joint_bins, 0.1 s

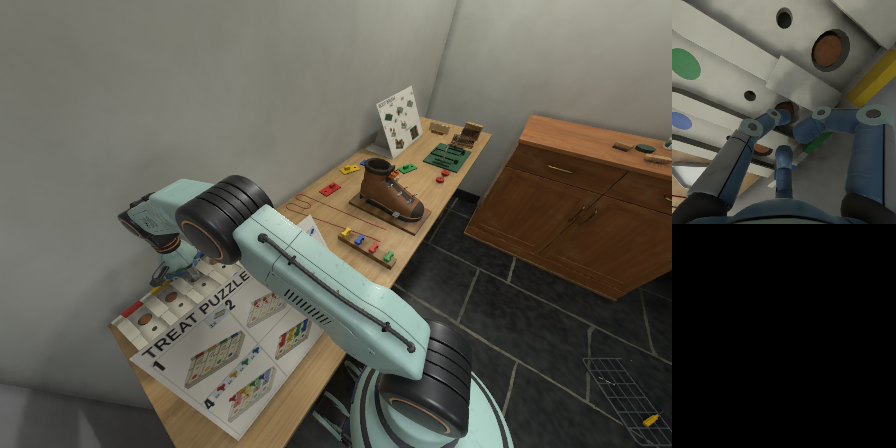R joints -11 47 63 -2 60 5, 606 129 48, 1 1 -100, 99 12 1, 10, tips 0 1 146, 17 10 108, -17 10 109. Torso joints 217. Base. Camera 25 147 667, 43 -55 -72, -79 -62 0

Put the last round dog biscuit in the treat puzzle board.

128 129 127 128 128 129 18 128 127 128 128 128 128 128 128 128 128 128 128 128
